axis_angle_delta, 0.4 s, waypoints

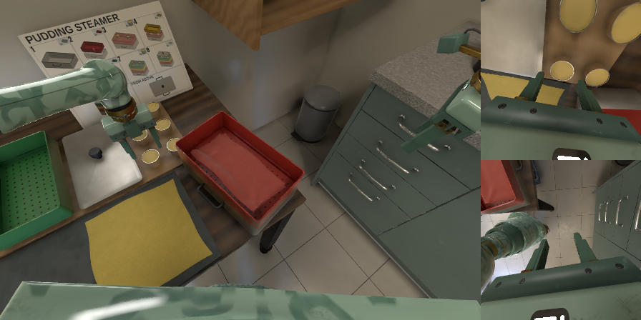R 404 -316 1040, 12 13 -99, 70 -71 -1, 50. L 494 287 851, -15 -10 -98, 56 -83 -1, 64. Base. Head 2 57. Camera 140 2 1351, 55 2 -84, 4 -100 0

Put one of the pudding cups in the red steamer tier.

right position: 0.0 0.0 0.0
left position: 0.0 -0.1 -4.7
base: 0.0 0.0 0.0
